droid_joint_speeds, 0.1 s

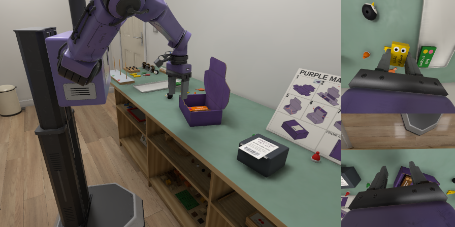R joints 148 36 40 122 -31 -76 47, 410 -156 982, 0 0 -100, -50 86 0, 60. L joints 143 22 -3 93 -7 -57 19, 526 379 910, 0 1 -100, -9 100 1, 39. Torso joints 705. Base. Camera 225 -967 1274, 17 89 -42, 98 -18 1

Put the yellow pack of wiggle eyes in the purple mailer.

[0.00, 0.00, 0.00, 0.01, 0.00, 0.00, 0.00, 0.36, 0.03, -0.38, 0.29, 0.17, 0.14, 0.08, 0.30, 0.61, 0.001, 0.000, 0.000, 0.00]
